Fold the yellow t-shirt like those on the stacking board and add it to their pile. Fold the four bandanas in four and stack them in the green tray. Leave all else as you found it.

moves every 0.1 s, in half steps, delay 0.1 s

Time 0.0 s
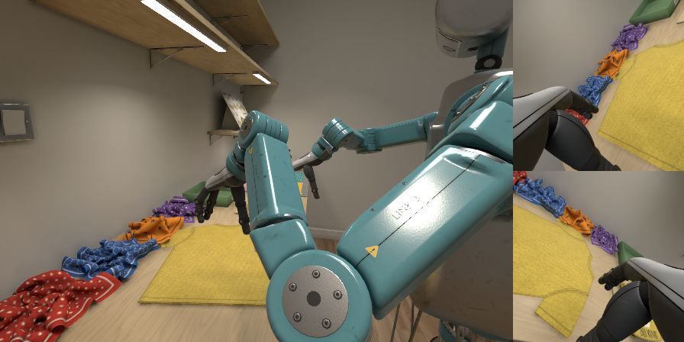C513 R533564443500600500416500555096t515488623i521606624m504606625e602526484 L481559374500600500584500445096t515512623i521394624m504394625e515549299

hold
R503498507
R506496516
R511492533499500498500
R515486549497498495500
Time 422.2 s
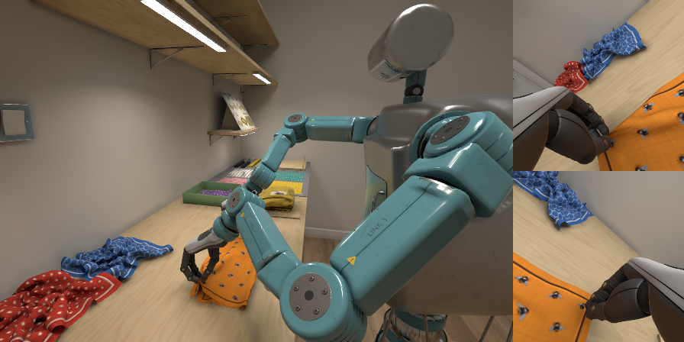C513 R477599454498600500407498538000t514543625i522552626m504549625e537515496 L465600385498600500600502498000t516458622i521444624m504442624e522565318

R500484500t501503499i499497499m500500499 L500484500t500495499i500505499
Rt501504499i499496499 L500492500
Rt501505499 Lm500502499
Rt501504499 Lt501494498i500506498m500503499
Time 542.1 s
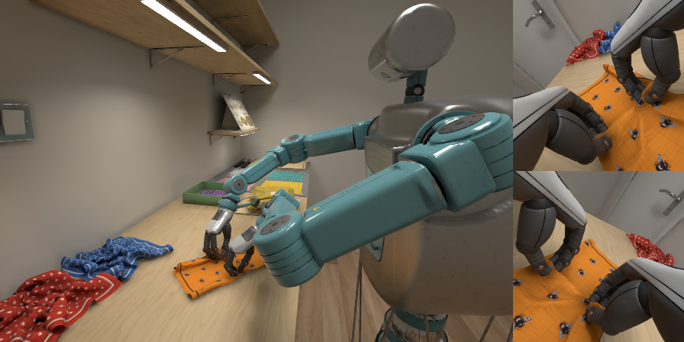C513 R472608422511599487435497424004t517541622i521559624m504561623e534534486 L487608404488598514585503552005t517460622i521441624m504440623e512555339

Rt499499501m500500501 Lt499504501
Rt499500500m500499501 Lt499503501i500501500m500499502
Rt499505498i499495498m500498500 Lt499498499i500503499m500500501
Rt499506497m500497500 L502510500t500494498i500506498m500501501
R503512503t499506498 Lt500492497i500507498m500502500
hold
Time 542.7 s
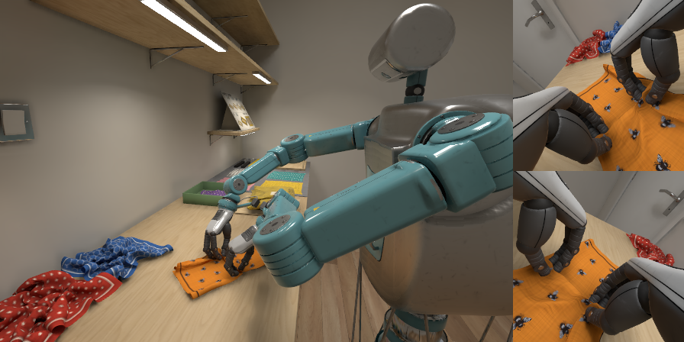C513 R472608422511599487435497424004t517540622i521558624m504561623e534534486 L487608404488598514585503552004t516460623i521442624m504440623e512555339

hold
Lt500494498
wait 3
Lt500494498
hold
R501510502
R501506502 L502504500
R501500502 L502498500
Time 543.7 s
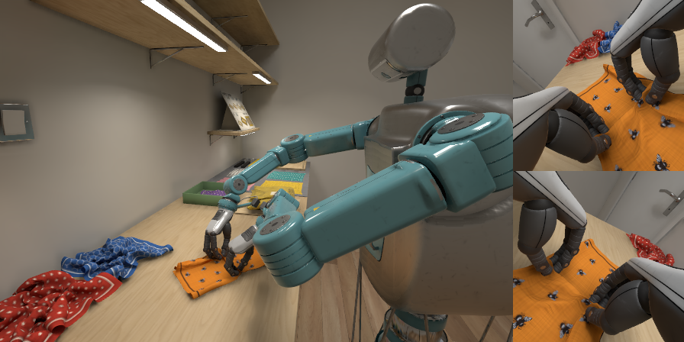C513 R472608422511599487435497424004t517541622i520558624m504560623e534534486 L487608404488598514585503552000t517458622i521444624m504441623e512555339

R501490502t500506498 L502490500m500502500
R501482502i500496499 L500482498i499505498
R500476500 L500476498
R500476500 L500476500t500494498
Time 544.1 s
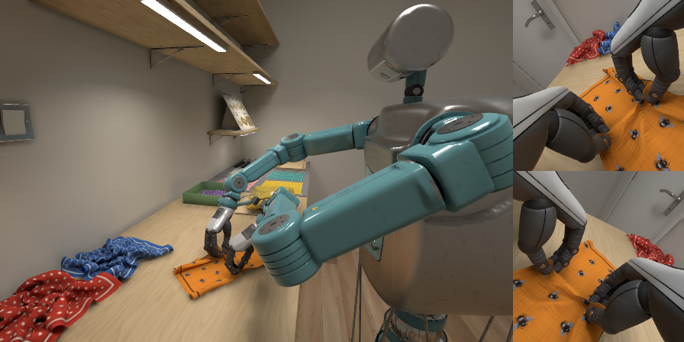C513 R472606422512598487435498424002t516542622i520557624m504559624e534532487 L487606404489598514585502552000t516457622i521444624m504442624e511554339

R500476500t500506498i500496499m500499500 L500476502
R500476500 L500476500
R500476500i500495499 L500476500
R500476500m500498500 L500478500
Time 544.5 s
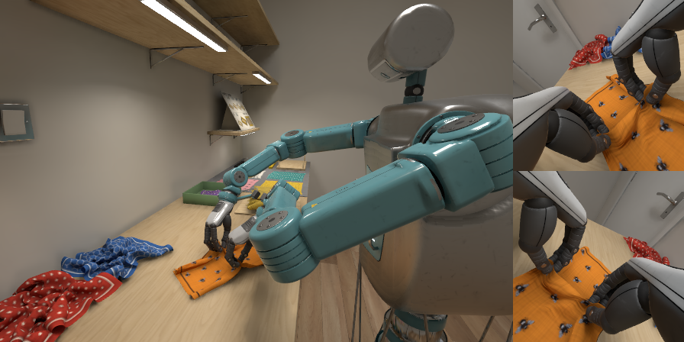C513 R472601422512598487435498424002t516542622i521557624m504559624e534529488 L487601405489598514585502552000t516457622i521444624m504442624e510552338

R500482500 L500482500m500501500
R500488500t500507498 L500488500
Ri500495498m500498499
hold
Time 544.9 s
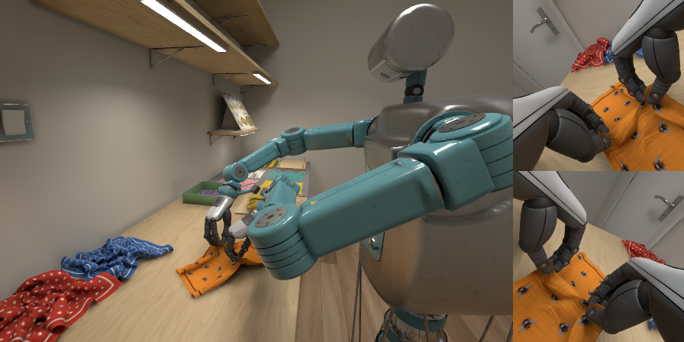C513 R472597422512598487435498424001t516541623i521557624m504558624e534527489 L487597404489598514585502552000t516457622i521444624m504443624e510551338

Rt500508497i500494498
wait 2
R500492500 L500492500
R500482500 L500482500
R500468500e499474506 L502468500e489480504
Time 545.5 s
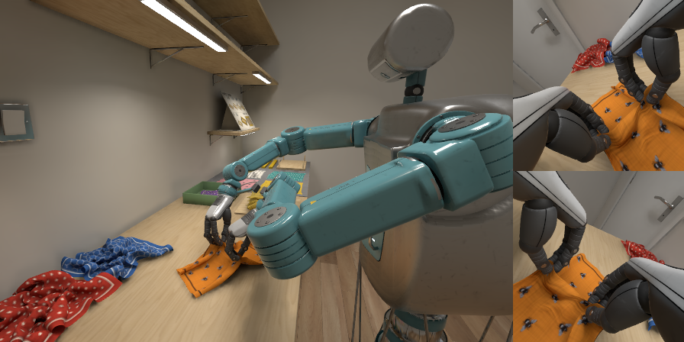C513 R472596422512598487435498424001t516541623i521557624m504558624e534526489 L487596404489598514585502552000t516457622i521444624m504443624e509551339

R500460500 L502458500e483468504
R498446500 L500446500498500500500e480456506
R500438500 L500438498e476440505
R500432500 L500432500e474426504
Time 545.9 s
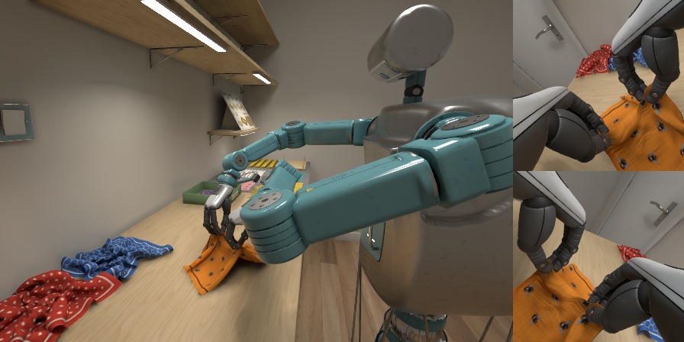C513 R472586422512598487435498424001t516541623i521557624m504558624e534521491 L487586404489598513585502552000t516457622i521444624m504443624e506545339

R498434501500502500500 L500432500e477422503
R493434504497508503500 L493434503497508503500e481418502
R490438508495514505500 L487440503497516505500e485412494
R482444514494520507500 L474446506494520507500e489410493
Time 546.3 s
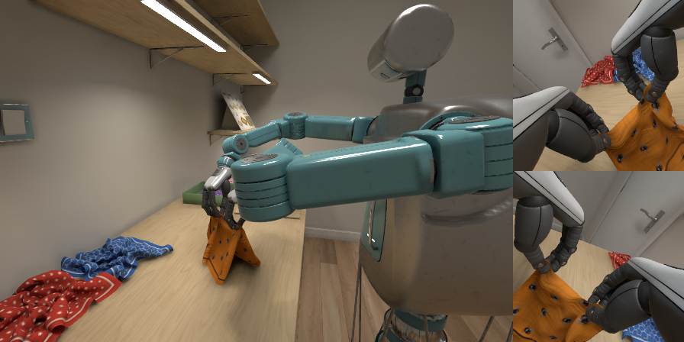C513 R471572423509598485432496426001t516541623i521557624m504558624e535512493 L486572405487598513587505549000t516457622i521444624m504443624e502529340

R473452520494522509500 L461450509494520509500e496412493
R467458525494522509500 L450456511494520509500e500426492
R467460527494520509500 L448460512496520509500e502448490
R467464525494522509500 L446464512496522509500
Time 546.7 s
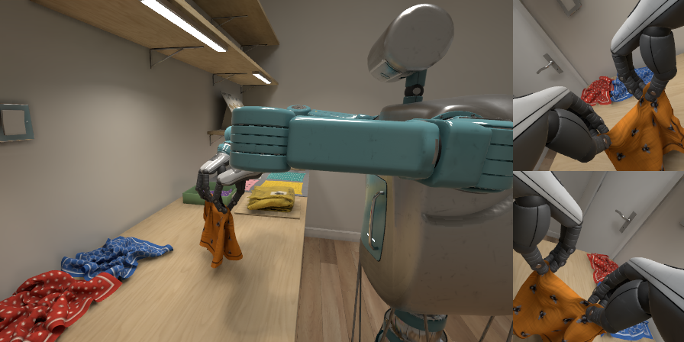C513 R465562427501598480423489438001t516542623i521557624m504558624e538506496 L478562406483598511593512536000t516457622i521444624m504443624e500511339

R468468521493524511500 L446468512496524509500
R473472518496526509500 L450472511498526510500
R478472515498526508500 L455472508500528510500
R481474512500526508500 L457474506500528508500
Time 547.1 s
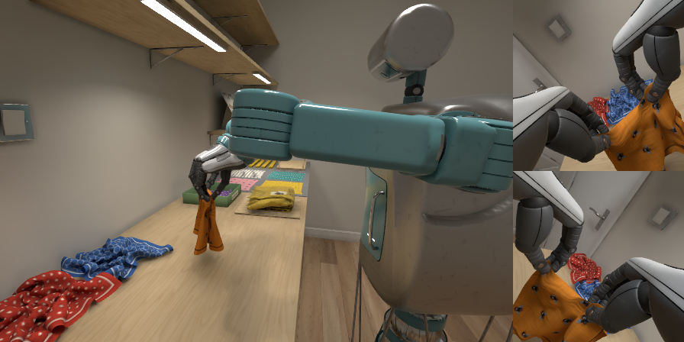C513 R459556431491597477414481453001t516542623i521557624m504558624e540501497 L467556409479597512597519518000t516457622i521444624m504443624e501506336

R481476512500528508500 L457476506500528508500
R481478512498528508500e501456480 L457478506500528508500
R481480512498528508500e504464484 L457478506500528508500
R482480508498528508500 L459480507502526509500
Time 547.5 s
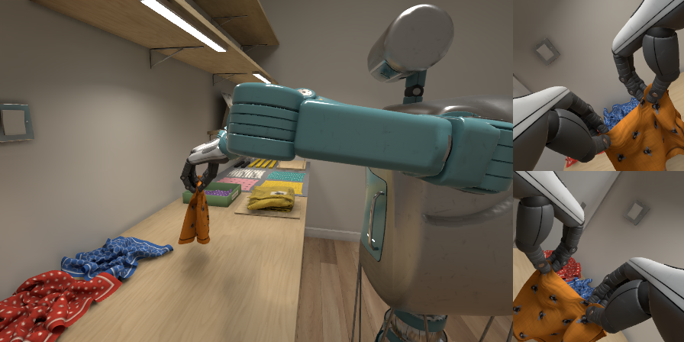C513 R454551434481596480408476470001t516542623i521557624m504558624e541492494 L458551410476596516597524498000t516457622i521444624m504443624e501505330

R482480508498528508500 L462482505502526509500
R484486506498528508500 L462488505500528508500
R485490505500528508500 L460488505500528508500
R487492503500524508500 L466492504500524508500
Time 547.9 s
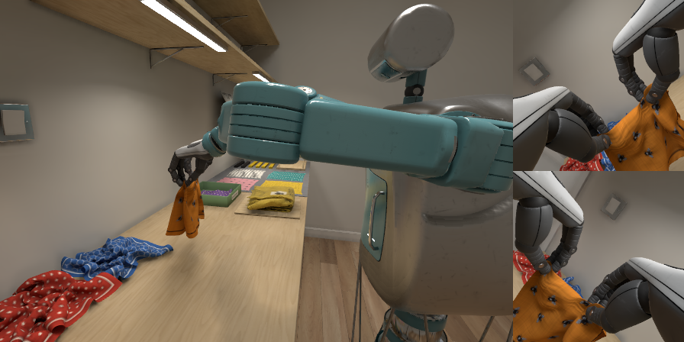C513 R451547435472595483405470489001t516542623i521557624m504558624e540490493 L450547412474594521593530479000t516457622i521444624m504443624e502505325

R491494502499520506500 L473494502501520506500
R494498501499514504500 L481498502501514504500
R496500499500510502500 L485500501501510502500
R498500500500506502500 L494500501500506502500
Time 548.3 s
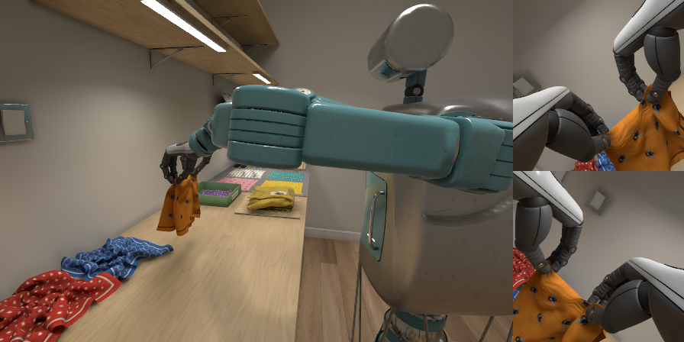C513 R449546436467593487406467501001t516542623i521557624m504558624e539491491 L445546413474593524589533468000t516457622i521444624m504443624e502506323

L498500500
hold
hold
hold
